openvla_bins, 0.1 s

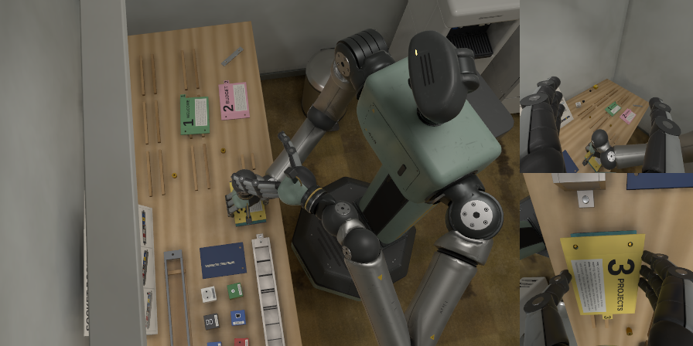R -41 109 1772, 2 35 94, -98 18 -5, 99, tips 0 -61 145, 23 56 146, 0 55 147, -23 55 147. L 5 -30 1215, -71 -55 45, 68 -71 20, 126, tips 0 76 145, 23 -74 147, 0 -74 147, -23 -74 147. Base. Camera 1758, -1 -33 -94

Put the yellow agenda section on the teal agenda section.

128 128 129 128 128 128 171 128 128 128 128 128 128 128 128 128 128 128 128 128 128 128 128 128 128 255 128 128 128 128 128 128 128 128 128 128 128 128 128 128 128
